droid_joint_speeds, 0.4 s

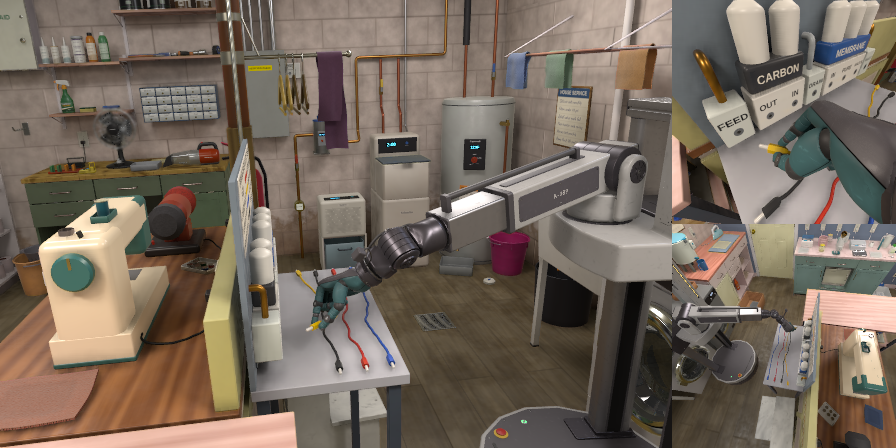R joints -25 81 136 -36 -43 106, 768 277 87, 43 44 -79, 67 -74 -5, 0, tips 14 37 122, 16 60 122, 7 32 70, -8 29 64, -17 31 56. Torso joints 699. Base. Camera 727 1209 591, 0 -96 -30, -100 1 -4

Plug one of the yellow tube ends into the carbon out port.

[-0.12, 0.01, 0.072, -0.42, -0.55, 0.78, 1.00, 0.004, 0.003, -0.002, 0.000, 0.001, -0.001, 0.000, 0.000, -0.002, 0.000, 0.000, 0.000, 0.000, 0.000, 0.000, 0.000, 0.000, 0.000, 0.000]
